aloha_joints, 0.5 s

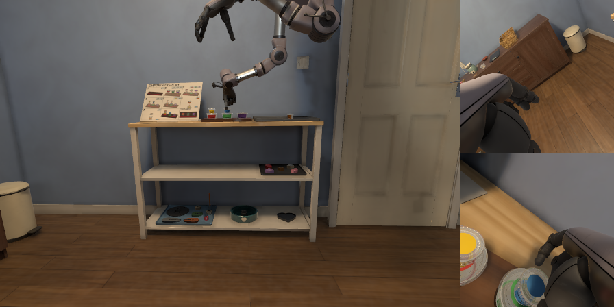R joints -5 4 76 -33 -78 105, 336 -408 878, -1 0 -100, -10 -99 0, 38, tips 16 11 115, 24 83 116, 5 44 72, -11 40 64, -27 38 58. L joints -17 8 143 5 -89 7, 346 287 1141, 0 0 -100, -100 0 0, 96, tips 15 12 123, 26 -105 124, 5 -106 125, -16 -106 122, -40 -102 103. Torso joints 769. Base. Camera 278 1209 913, 3 -98 -20, -100 -2 -2
[-0.297, 0.146, 2.497, 0.085, -1.549, 0.117, 1.00, 0.015, 0.012, 0.123, 0.026, -0.105, 0.124, 0.005, -0.106, 0.125, -0.016, -0.106, 0.122, -0.040, -0.102, 0.103, -0.086, 0.068, 1.323, -0.584, -1.365, 1.830, 0.40, 0.016, 0.011, 0.115, 0.024, 0.083, 0.116, 0.005, 0.044, 0.072, -0.011, 0.040, 0.064, -0.027, 0.038, 0.058, 0.769, 0.000, 0.000, 0.000]

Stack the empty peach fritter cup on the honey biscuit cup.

[-0.297, 0.145, 2.496, 0.085, -1.549, 0.117, 1.00, 0.015, 0.012, 0.123, 0.026, -0.105, 0.124, 0.005, -0.106, 0.125, -0.016, -0.106, 0.122, -0.040, -0.102, 0.103, -0.102, 0.071, 1.404, -0.575, -1.420, 1.794, 0.40, 0.016, 0.010, 0.115, 0.024, 0.083, 0.116, 0.005, 0.044, 0.073, -0.011, 0.040, 0.066, -0.027, 0.037, 0.059, 0.769, 0.000, 0.000, 0.000]
